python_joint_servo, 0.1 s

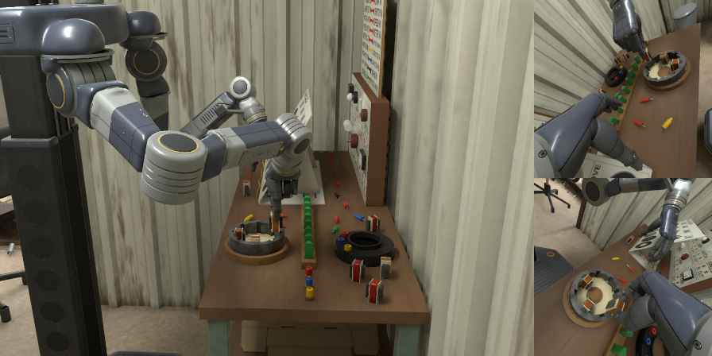R joints 39 72 -93 89 102 -65 -57, 432 -56 108, 0 -2 -100, -18 98 -1, 7, tips 15 31 124, 15 61 125, 6 45 63, -10 42 56, -22 42 51. L joints 19 10 -4 119 34 -105 -44, 397 185 121, 0 0 -100, -71 71 -1, 96, tips 15 12 123, 21 -106 124, 4 -106 125, -13 -107 122, -28 -104 102. Torso joints 560. Base. Camera 489 -1177 583, -6 94 -33, 100 6 -1
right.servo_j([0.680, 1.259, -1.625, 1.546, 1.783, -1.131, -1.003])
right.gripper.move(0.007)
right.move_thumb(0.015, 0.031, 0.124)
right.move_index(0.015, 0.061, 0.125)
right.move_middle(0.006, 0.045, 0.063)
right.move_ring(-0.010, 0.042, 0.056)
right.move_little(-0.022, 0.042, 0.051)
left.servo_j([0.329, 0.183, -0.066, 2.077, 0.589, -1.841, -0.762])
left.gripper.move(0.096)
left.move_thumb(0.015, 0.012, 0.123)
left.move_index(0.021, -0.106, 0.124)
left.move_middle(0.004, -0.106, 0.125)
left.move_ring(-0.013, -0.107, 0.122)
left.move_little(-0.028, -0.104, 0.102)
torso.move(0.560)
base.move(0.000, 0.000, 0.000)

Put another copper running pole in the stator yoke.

right.servo_j([0.685, 1.253, -1.668, 1.615, 1.686, -0.996, -0.791])
right.gripper.move(0.000)
right.move_thumb(0.017, 0.046, 0.120)
right.move_index(0.018, 0.047, 0.121)
right.move_little(-0.021, 0.042, 0.051)
left.servo_j([0.328, 0.184, -0.066, 2.076, 0.589, -1.841, -0.761])
